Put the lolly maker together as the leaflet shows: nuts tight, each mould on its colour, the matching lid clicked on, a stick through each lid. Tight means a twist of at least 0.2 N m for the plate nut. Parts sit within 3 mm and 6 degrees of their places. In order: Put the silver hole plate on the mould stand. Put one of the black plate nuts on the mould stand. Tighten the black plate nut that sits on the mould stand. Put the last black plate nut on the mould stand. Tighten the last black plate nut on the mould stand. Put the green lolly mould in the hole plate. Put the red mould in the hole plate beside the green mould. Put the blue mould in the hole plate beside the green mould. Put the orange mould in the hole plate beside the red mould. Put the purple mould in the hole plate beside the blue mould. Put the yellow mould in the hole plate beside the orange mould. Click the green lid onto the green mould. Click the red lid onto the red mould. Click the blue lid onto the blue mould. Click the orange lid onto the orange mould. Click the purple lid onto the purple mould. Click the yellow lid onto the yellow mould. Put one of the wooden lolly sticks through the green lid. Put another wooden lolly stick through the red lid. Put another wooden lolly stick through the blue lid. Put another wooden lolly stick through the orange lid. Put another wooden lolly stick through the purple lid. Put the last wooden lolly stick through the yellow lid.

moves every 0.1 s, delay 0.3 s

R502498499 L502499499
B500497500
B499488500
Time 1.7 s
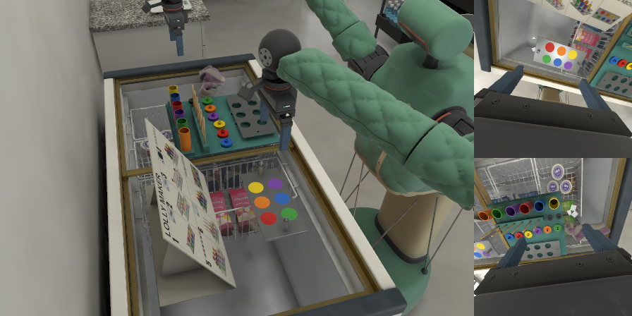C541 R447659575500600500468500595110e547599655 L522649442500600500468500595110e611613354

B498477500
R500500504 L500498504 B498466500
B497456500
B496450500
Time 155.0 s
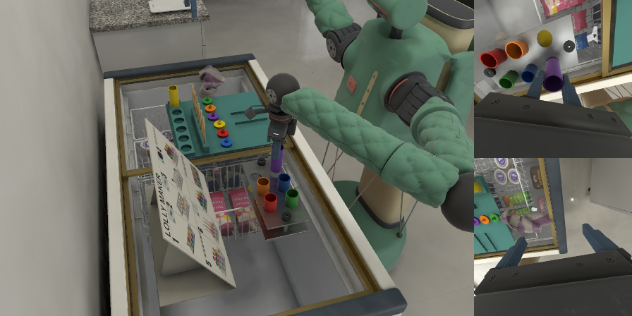C541 R453659654500600500468500595110e554615730 L530693472501600500528500596033e618644382

L501499499
L501504499
L502510499
L502514500
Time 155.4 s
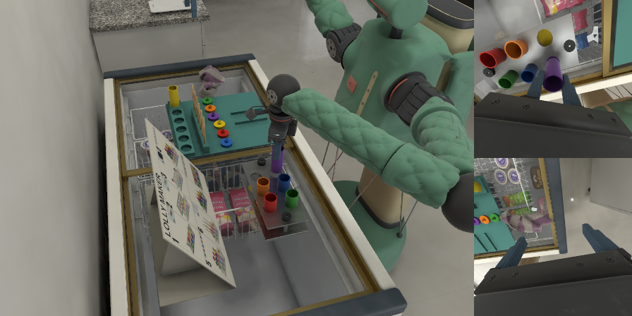C541 R453659654500600500468500595110e554615730 L530693472500600500528500596033e618644382

L502517500
L501522500e496509498
L501526499e496508499
L501521499
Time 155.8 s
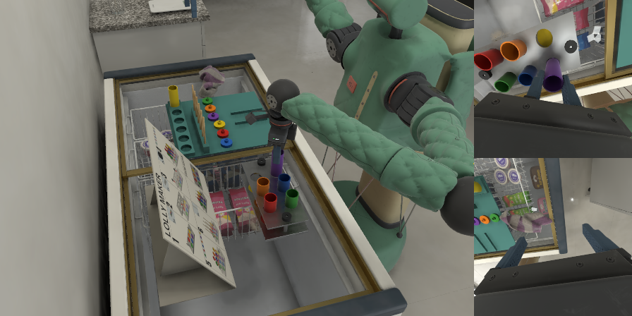C541 R453659654500600500468500595110e554615730 L531699472501600500528500596033e618647381

L502514500
L502506500
hold
hold
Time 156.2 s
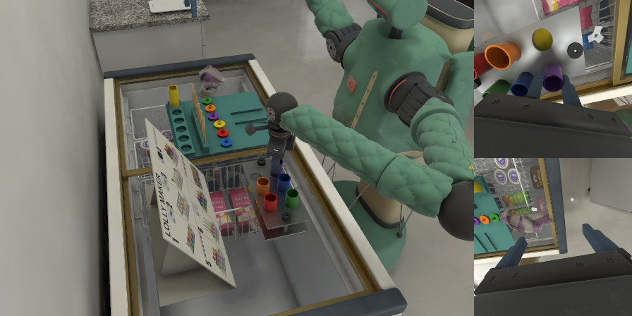C541 R453659654500600500468500595110e554615730 L530707472500600500528500596033e617649381

L501499499500500500514
hold
hold
hold
L501498500
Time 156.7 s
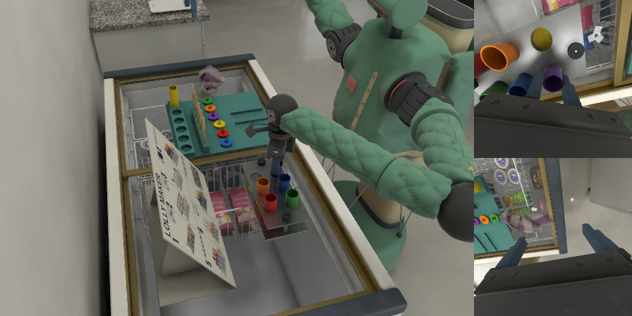C541 R453659654500600500468500595110e554615730 L531708472500600500528500596037e617650381

L501493500
L501486500
L500475500
L498464503
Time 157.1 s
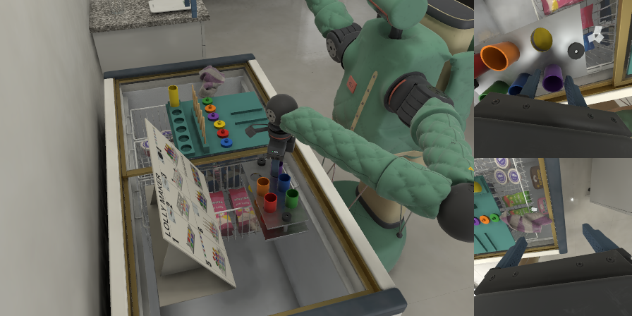C541 R453659654500600500468500595110e554615730 L531707472500600500528500596047e617649381

L493457510e486479509
L486453517e477473513
L479455524e467472518
L474458529e460472522
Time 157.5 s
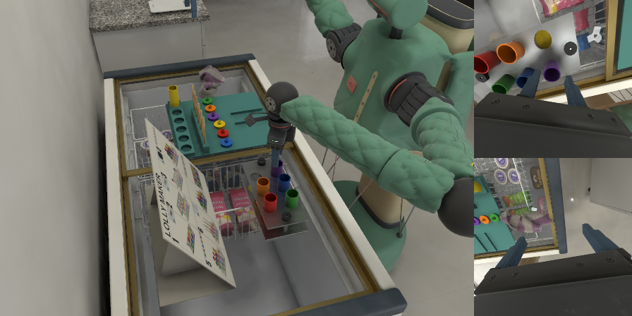C541 R453659654500600500468500595110e554615730 L530697473500600500528500596047e617647382

L471466533e457474525
L469472536e453478528
L467480538e452482530
L465485540e451484533
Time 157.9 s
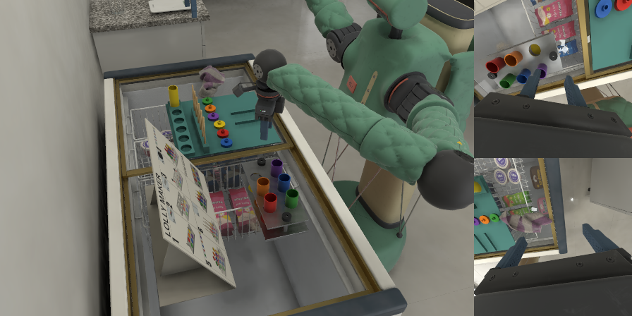C541 R453659654500600500468500595110e554615730 L518677486501600500528500596047e601632392

L464489541e451487534
L464492541e453490535
L464495541e454492537
L464497541e455496538
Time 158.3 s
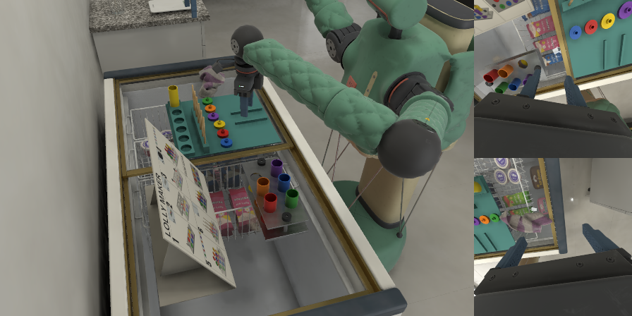C541 R453659654500600500468500595110e554615730 L504671503501600500528500596047e583624405

L463498542e455497541
L463499542e457498542
L463499542e459500543
L463499542e460501545
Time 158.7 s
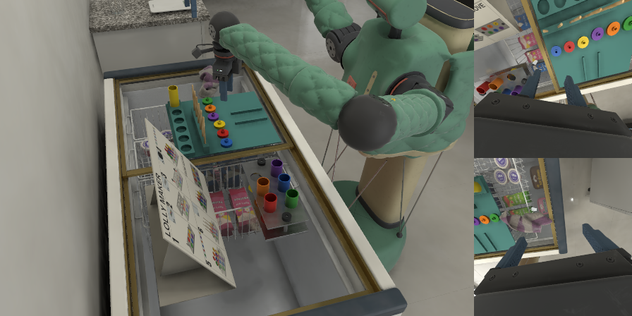C541 R453659654500600500468500595110e554615730 L490669518501600500528500596047e570621416

L464499541e462503546
L463498541e464503549
L463498542
L464499541
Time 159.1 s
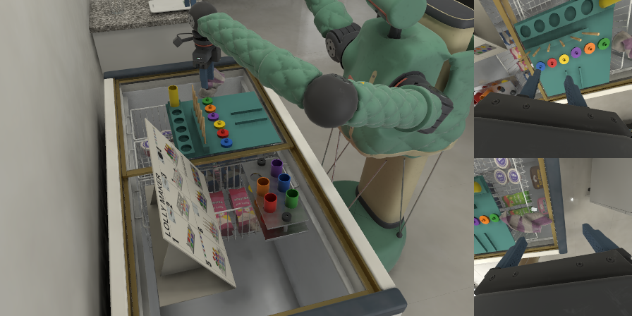C541 R453659654500600500468500595110e554615730 L472670538501600500528500596047e550619438

L464501541
L464504540e471510554
L466512538e473514553
L469521536e474520550
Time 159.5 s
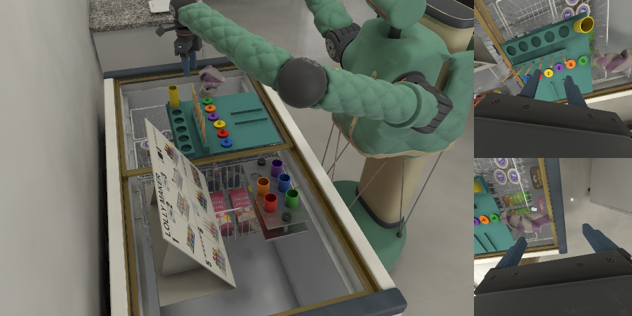C541 R453659654500600500468500595110e554615730 L457670556501600500528500596047e538621459

L474534529e476528540
L481541520e480529529
L489541511e485527518
L495535507
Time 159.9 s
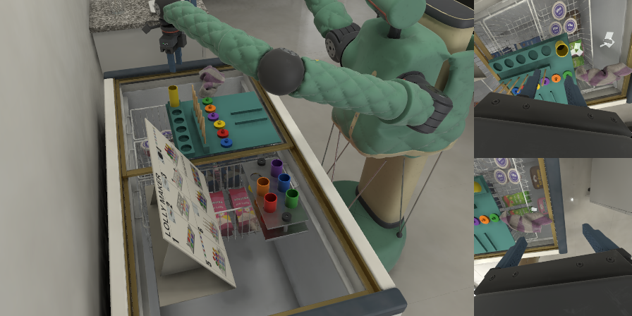C541 R453659654500600500468500595110e554615730 L445676570501600500528500596047e531624474

L498521502
L500513501
hold
hold
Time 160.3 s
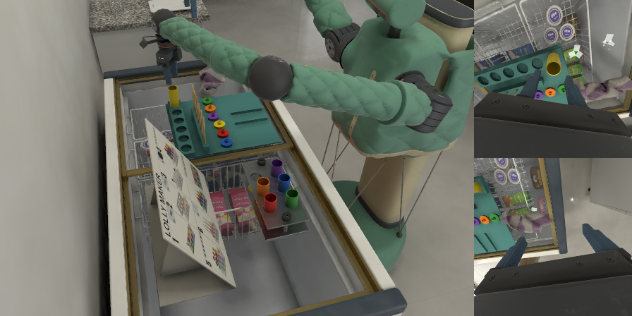C541 R453659654500600500468500595110e554615730 L440693575501600500528500596047e525633480

hold
L502499499
L502500499
L501504499
L501510499
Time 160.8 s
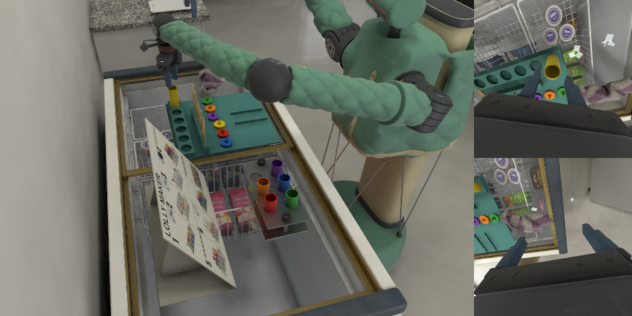C541 R453659654500600500468500595110e554615730 L440695575500600500528500596047e525635481

L501519500
L501523500
L502520500
L502511499
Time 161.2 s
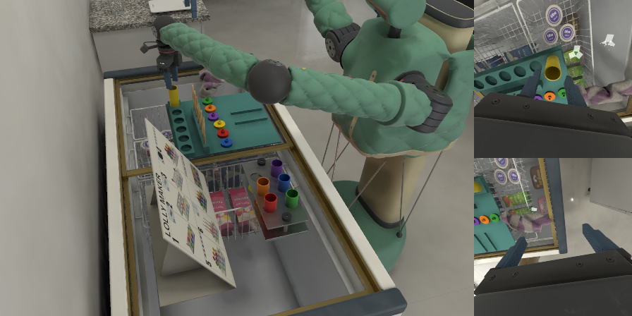C541 R453659654500600500468500595110e554615730 L439698575500600500528500596047e524637480

hold
L501500499
hold
hold
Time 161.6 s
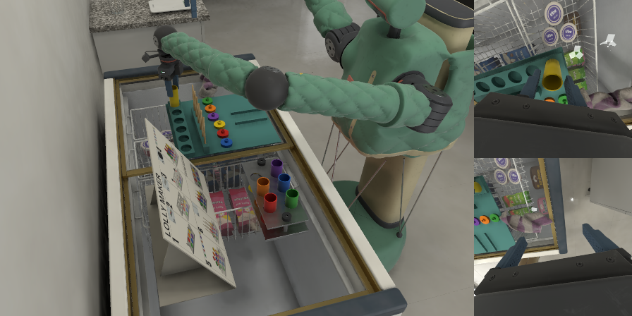C541 R453659654500600500468500595110e554615730 L440706575501600500528500596047e523640480

L501498499500500501460
L501498499500500501460
L502498499500500500460
L502498500500500500465
hold
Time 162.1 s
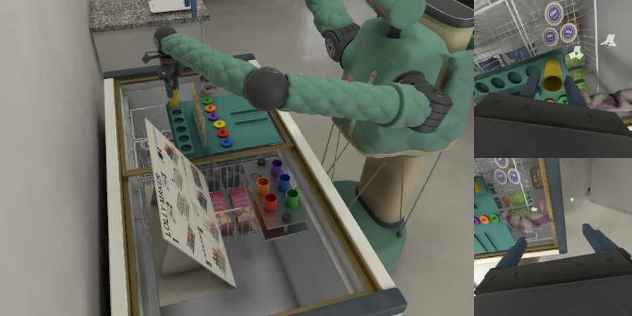C541 R453659654500600500468500595110e554615730 L439706575500600500528500596044e523640480

L501492499
L501484499
L502472498e501491508
L504462496e503486507
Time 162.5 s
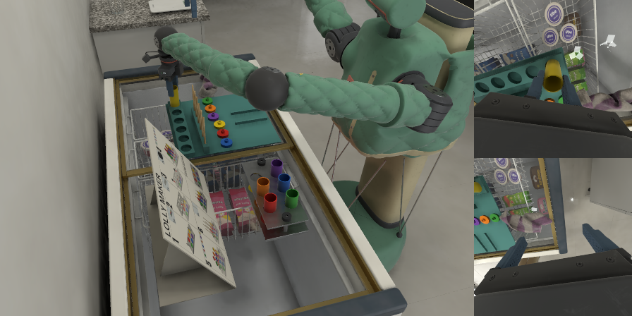C541 R453659654500600500468500595110e554615730 L439706575500600500528500596033e523640480

L508451491e506481502
L512447485e509481495
L515445479e511479489
L519447475e513480485
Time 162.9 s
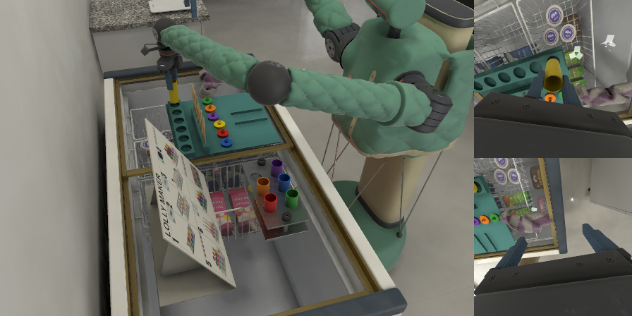C541 R453659654500600500468500595110e554615730 L440696575500600500528500596033e525635480

L523455469e515482478
L526462465e517486472
L530472459e519490465
L534483454e521495459
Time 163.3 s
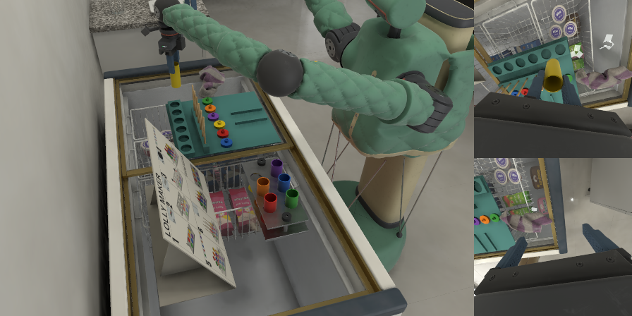C541 R453659654500600500468500595110e554615730 L446672566499600500528500596033e533622469

L535492452e522500457
L535497452e524503456
L536502452e525506456
L535503453e526508457
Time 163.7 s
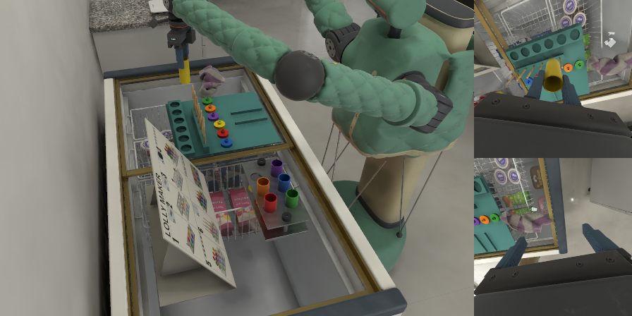C541 R453659654500600500468500595110e554615730 L457663551499600500528501596033e541617455

L535504452e528509458
L535505452e530510459
L536507451e532511459
L536508452e532513461
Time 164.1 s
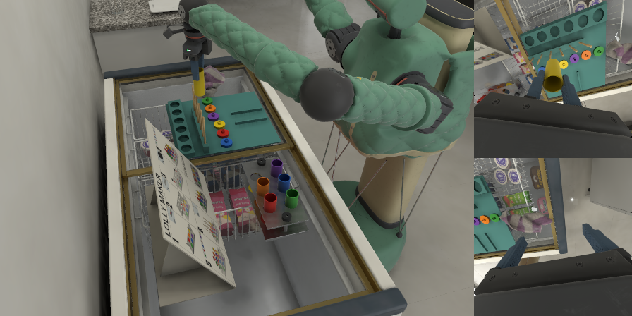C541 R453659654500600500468500595110e554615730 L472663529499600500528500596033e557618430

L535511452e534515462
L534514454e534517465
L533516454e535519466
L534518454e536521467
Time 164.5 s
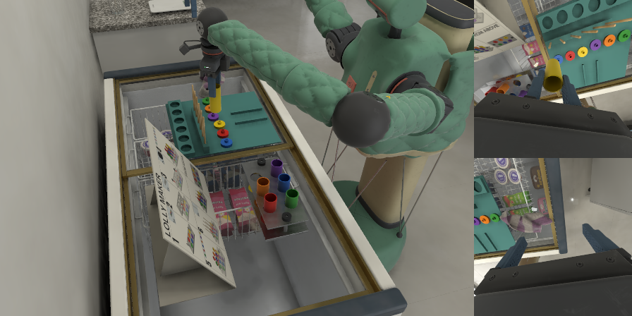C541 R453659654500600500468500595110e554615730 L487667509499600500528500596033e573622412

L534520455e538522468
L533521456e538522471
L532524456e538525473
L529525460e536525476
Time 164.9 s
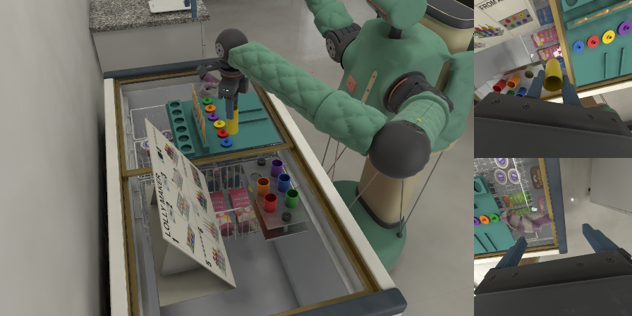C541 R453659654500600500468500595110e554615730 L500674490499600500528500596033e590630397

L524528468e529522482
L517526478
L509519489
L504512495
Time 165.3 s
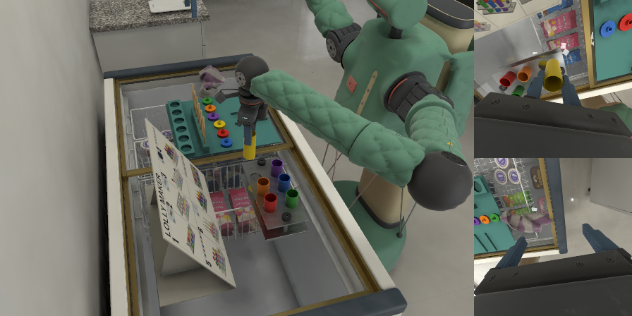C541 R453659654500600500468500595110e554615730 L511684474499600500528500596033e604638389

L502505499
hold
L502499499
hold
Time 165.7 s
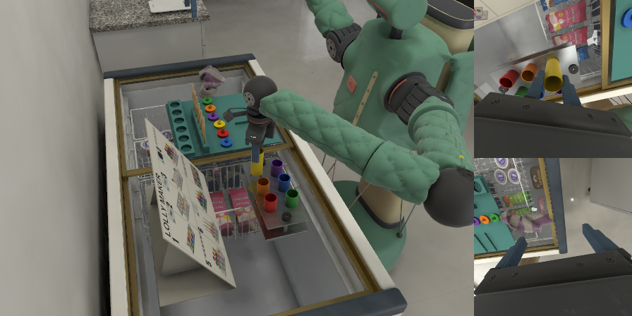C541 R453659654500600500468500595110e554616730 L515693468500600500528500596033e610643385

L501499499
hold
hold
hold
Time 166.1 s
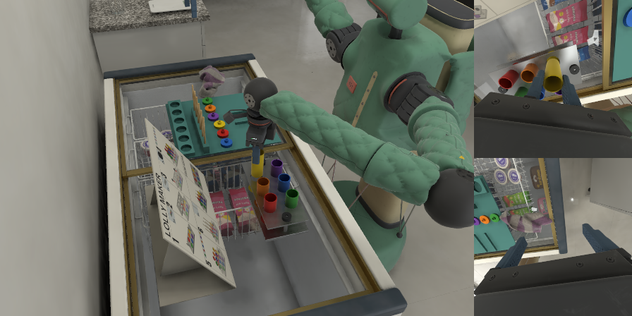C541 R453659654500600500468500595110e554615730 L515693468500600500528500596033e610643385

hold
L500504499
L500509500
L501514500
L501517500
L501523499e496507499
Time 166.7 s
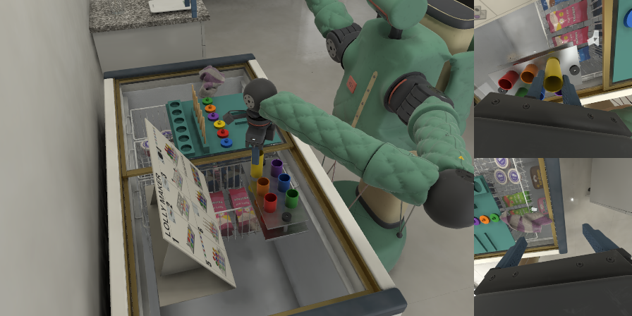C541 R453659654500600500468500595110e554615730 L515695468500600500528500596033e609644385

L501525499
L502520499
L501514499
L501506500
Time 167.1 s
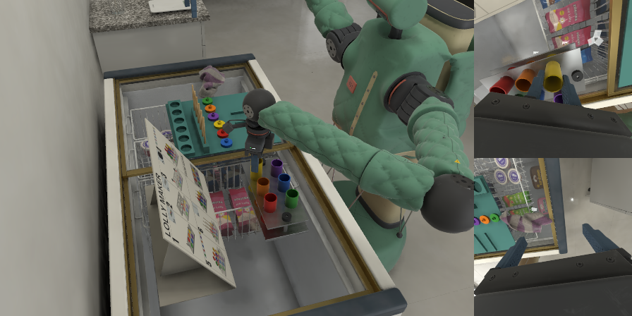C541 R453659654500600500468500595110e554615730 L515704468500600500528500596033e609647384

hold
hold
hold
L501499499501500500514
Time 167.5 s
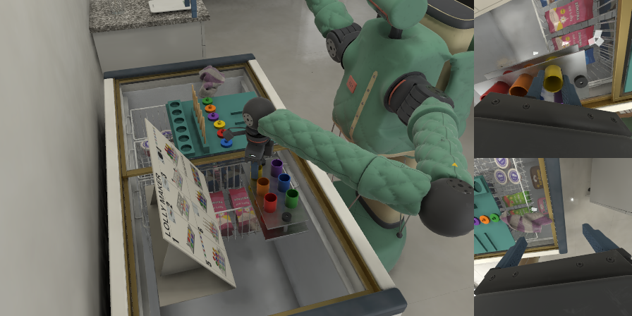C541 R453659654500600500468500595110e554615730 L515708468500600500528500596033e609649384

hold
hold
L502499500
L502496500
L501490500
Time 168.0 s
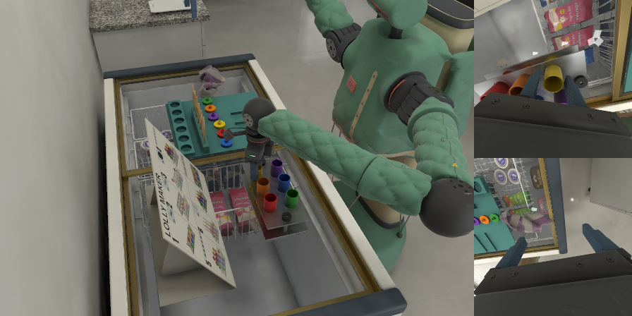C541 R453659654500600500468500595110e554615730 L515708468500600500528500596047e609649384

L500481501
L500472503500501500500
L496466512500503500500e486483509
L490465527500507500500e472478516
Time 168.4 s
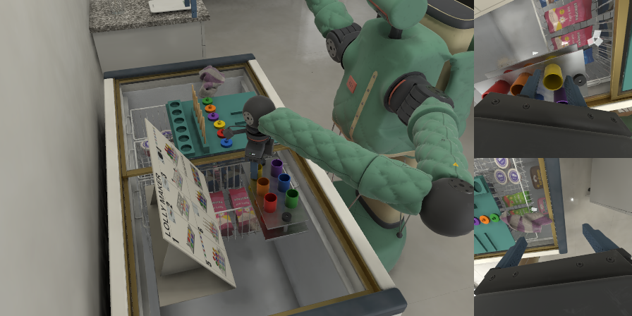C541 R453659654500600500468500595110e554615730 L515704468500600500528500596047e609648384

L485470540500508500500e460478522
L483477547500507500500e454483525
L482482549500506500500e453483528
L482486550500505500500e453484530
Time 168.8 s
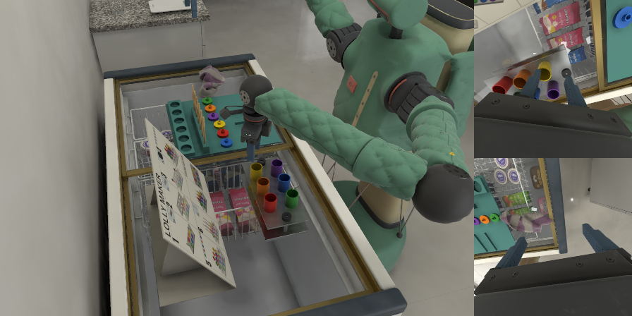C541 R453659654500600500468500595110e554615730 L511691479500600500535500594047e600640389

L481486551500504500500e453485532
L482487551500504501500e454488534
L481489551500504501500e455489536
L481490552501503500500e456490539
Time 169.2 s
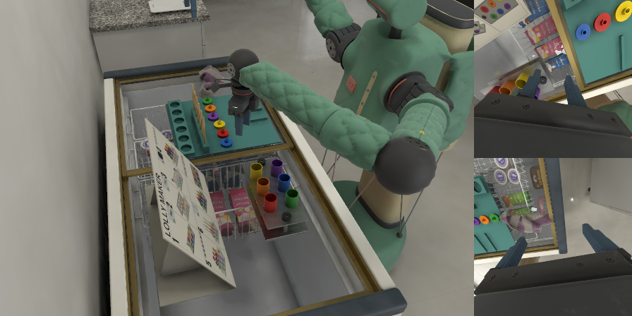C541 R453659654500600500468500595110e554615730 L503685499501600500542500591047e582632401

L481490552501503500500e458491540
L481490552501503501500e459492542
L481490552500504501500e460493543
L482491551500504500500e462495545
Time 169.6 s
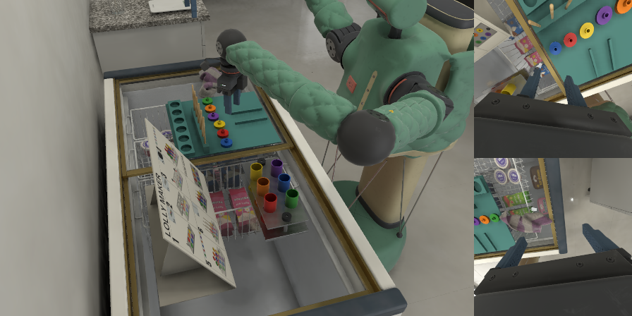C541 R453659654500600500468500595110e554615730 L496682518501600500545500589047e570628413

L482491550500503500500e465497545
L481490551501503501500e466497548
L481491552501504501500e467498549
L481496551500504501500e468501550
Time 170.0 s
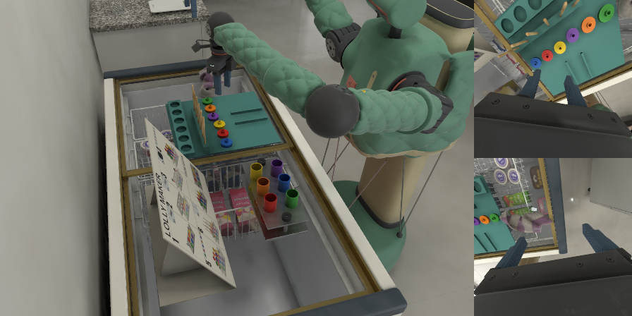C541 R453659654500600500468500595110e554615730 L486678543501600499551500586047e551623435

L482505550500503501500e469507549
L483517547e471513546
L485529540501501500500e473518540
L488539532
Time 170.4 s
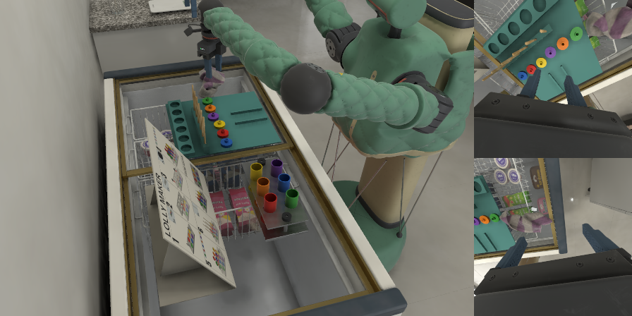C541 R453659654500600500468500595110e554615730 L479676562500600499555500584047e543621449

L492546524
L494550517500500501500
L496547512e485527515
L498540508e488522513
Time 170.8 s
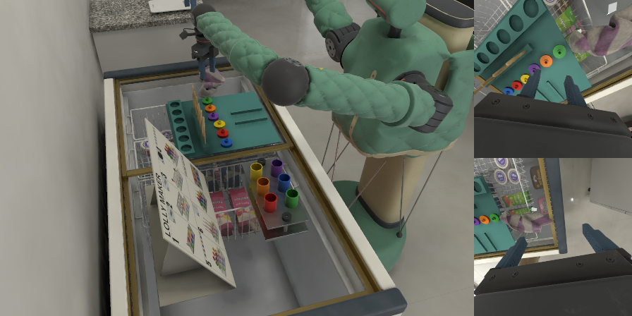C541 R453659654500600500468500595110e554615730 L472692579501600500556500583047e531629467

L500527505
L501516502
L501508500
hold
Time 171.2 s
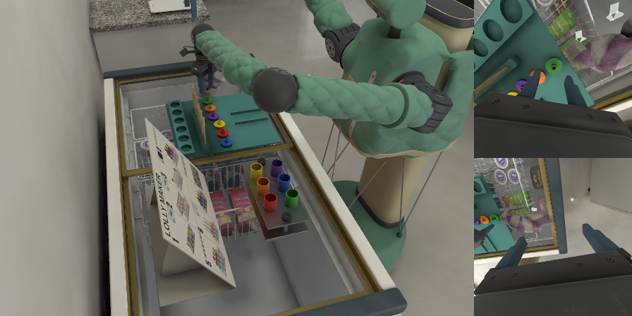C541 R453659654500600500468500595110e554615730 L471710584500600500556500583047e527637471

L501499499
hold
hold
hold
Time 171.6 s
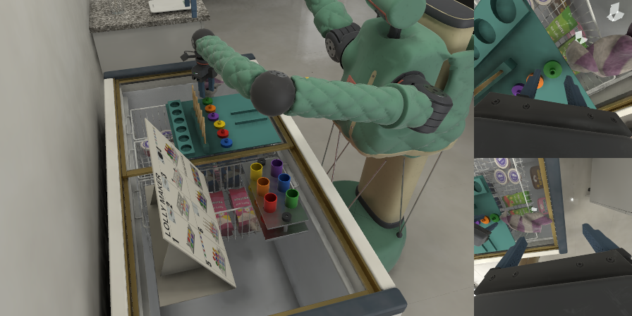C541 R453659654500600500468500595110e554615730 L471712584500600500556500583047e526638471

hold
L502498499
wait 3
L501507499500500500481
L501515499
L502518500
L502514500
L502508500
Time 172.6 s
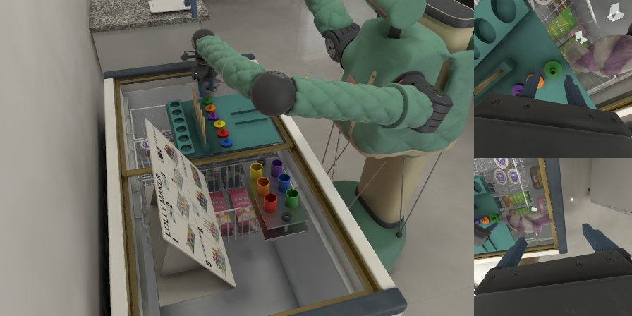C541 R453659654500600500468500595110e554615730 L471713583500600500556500583047e526639471

hold
hold
L501498499
L501498499500500500472
